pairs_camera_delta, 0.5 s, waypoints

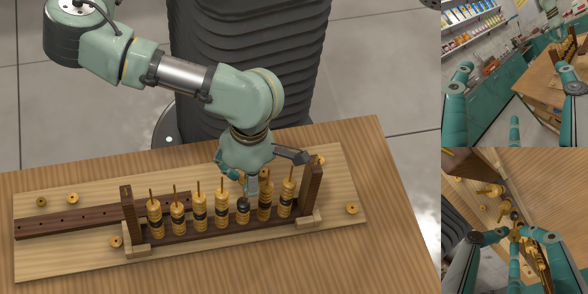R 44 54 1140, 0 53 85, -76 55 -35, 21, tips 0 -18 146, 16 9 146, -16 9 146. L 507 -197 1155, -49 77 -40, -87 -40 29, 142, tips 0 82 147, 71 -41 147, -71 -41 147. Camera 2013, 0 -53 -85

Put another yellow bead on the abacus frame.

R: position x=+0 y=+0 z=+0 rotation rx=+0.0 ry=+0.1 rz=+0.0 grip=+6 thumb thumb_x=+0 thumb_y=-4 thumb_z=+0 index index_x=+2 index_y=+1 index_z=+0 middle middle_x=-2 middle_y=+1 middle_z=+0 | L: position x=+0 y=+0 z=+0
